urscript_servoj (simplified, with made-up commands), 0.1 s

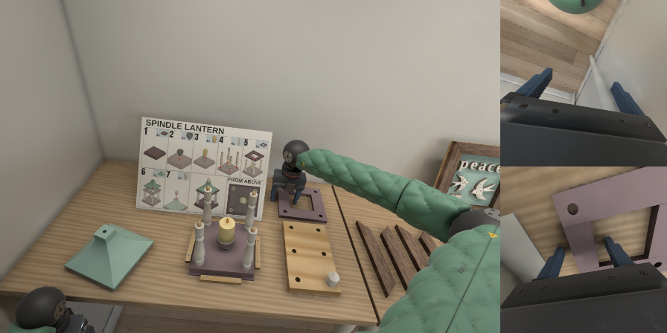R joints 80 64 -93 95 -96 78 -138, 779 -493 872, 0 0 -100, -19 -98 0, 75. L joints -15 0 -12 130 -3 -115 10, 429 151 677, 0 0 -100, 0 100 0, 110. Torso joints 692. Camera 108 -199 1528, 79 -17 -59, -13 -98 12
right: servoj([1.3968, 1.1154, -1.6283, 1.6512, -1.6705, 1.3604, -2.4001])
right: rq_move(80)
left: servoj([-0.2667, -0.0025, -0.2012, 2.2686, -0.0603, -2.0025, 0.1685])
left: rq_move(0)
set_torso([0.692])

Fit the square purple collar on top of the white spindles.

right: servoj([1.3967, 1.1151, -1.6279, 1.6497, -1.6688, 1.3609, -2.4017])
right: rq_move(173)
